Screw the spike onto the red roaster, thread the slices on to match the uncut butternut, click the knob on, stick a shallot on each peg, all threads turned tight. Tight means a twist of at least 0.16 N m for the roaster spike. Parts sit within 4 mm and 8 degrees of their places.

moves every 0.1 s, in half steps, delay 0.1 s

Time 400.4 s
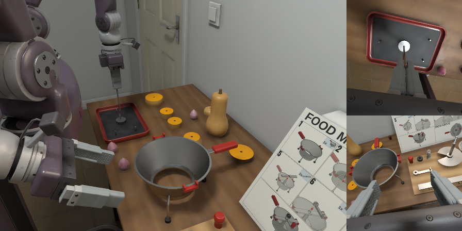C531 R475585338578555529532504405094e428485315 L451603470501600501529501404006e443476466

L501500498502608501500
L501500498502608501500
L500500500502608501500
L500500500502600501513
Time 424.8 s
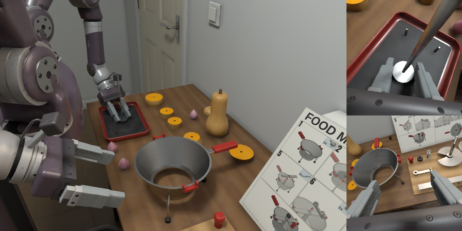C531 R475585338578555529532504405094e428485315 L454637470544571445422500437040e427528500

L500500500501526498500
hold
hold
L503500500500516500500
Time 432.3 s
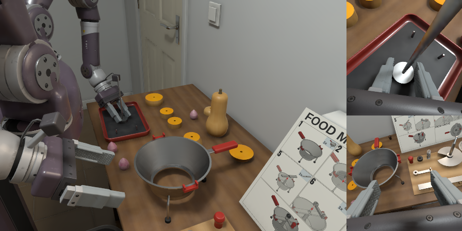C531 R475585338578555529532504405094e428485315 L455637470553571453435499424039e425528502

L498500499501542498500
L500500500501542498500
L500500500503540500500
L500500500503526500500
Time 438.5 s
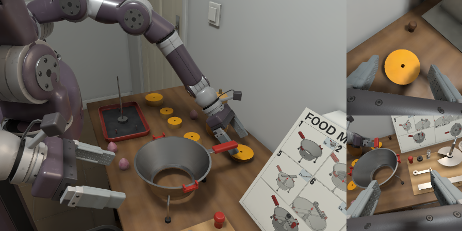C531 R476586338578555529532504405094e428485315 L557630418559573466450500413092e477535441

L510538498
L506536499
L500528500
L499512502
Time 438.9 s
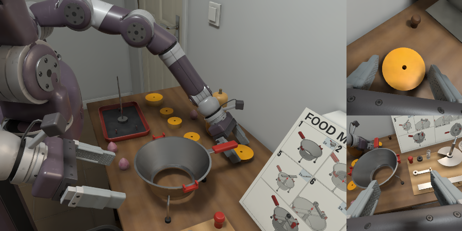C531 R476586338578555529532504405094e428485315 L559637417559573466451500413092e478543440

hold
L499498502
L499498502500500500496
hold
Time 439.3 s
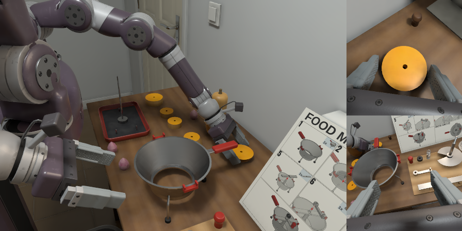C531 R476586338578555529532504405094e428485315 L559639417559573466451500413092e478545440

L497498500500500500496
hold
L497498500500500500496
L499498502
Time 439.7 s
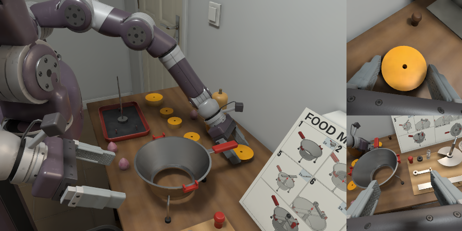C531 R476586338578555529532504405094e428485315 L558639417559573466451500413080e478545440

L499498502500500500496
hold
L499498502500500500496
hold
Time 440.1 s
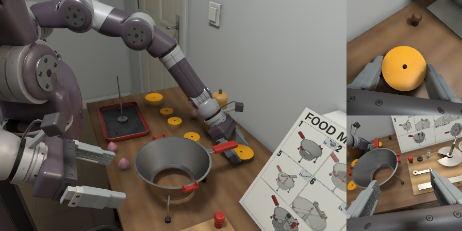C531 R476586338578555529532504405094e428485315 L559639417559573466451500413076e478545440

L499498502500500500496
hold
L497498500500500500496
hold
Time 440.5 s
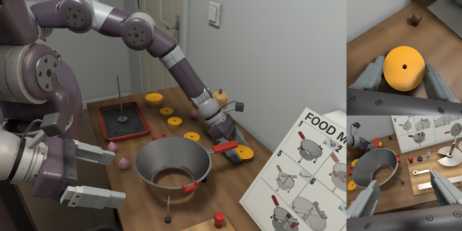C531 R476586338578555529532504405094e428485315 L559639417559573466451500413072e478545440

hold
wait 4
L499498502498500499497
L499498502498500499496
L499498502500500500509
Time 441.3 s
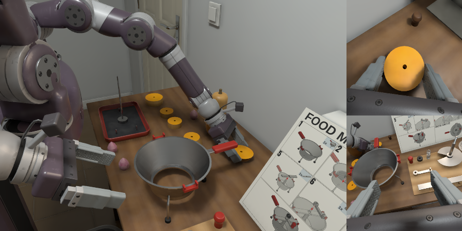C531 R476586338578555529532504405094e428485315 L559638417559573466451500413070e478545440

L497498500500500500497
hold
hold
hold
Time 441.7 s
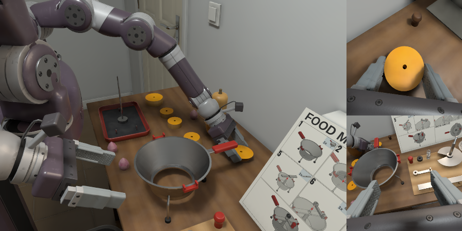C531 R476586338578555529532504405094e428485315 L559638417559573466451500413068e478545440

hold
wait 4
L496488502
L489476501
L476462501
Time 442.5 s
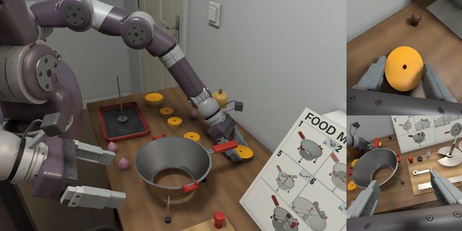C531 R476586338578555529532504405094e428485315 L558637417559573466451500413066e478544440

L456458503
L435452506
L416452511502498501500
L404452516502496501500
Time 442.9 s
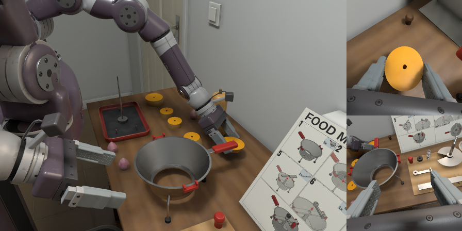C531 R476586338578555529532504405094e428485315 L548629418560573466451500413066e474533440

L398454523
L399456528499498502500
L401456532499496502500
L403454536
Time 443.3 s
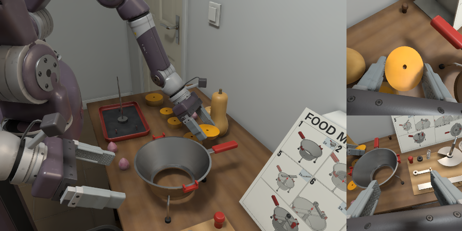C531 R476586338578555529532504405094e428486315 L528619423561573468453500412066e462517442

L404452540500496500500
L406454545
L407454547499496502500
L408454549
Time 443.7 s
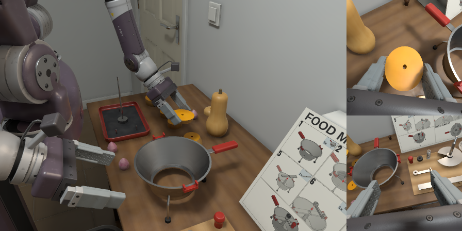C531 R475586337578555529532504405094e428486315 L508609432562573470456501410066e450504447

L411452548500496500500
L411452551
L414452554499496502500
L415454557499496502500
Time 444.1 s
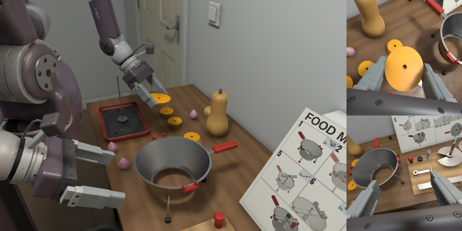C531 R475586338578555529532504405094e428486315 L489599442563573472458501409066e436493453

L415454557
L417454556502498501500
L420456556502496501500
L431464549
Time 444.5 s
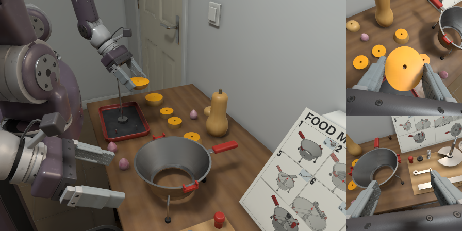C531 R475586338578555529532504405094e428486315 L472590454563573473461501408066e422483458

L444470539499498502500
L460478529499498502500
L473486520
L487494510
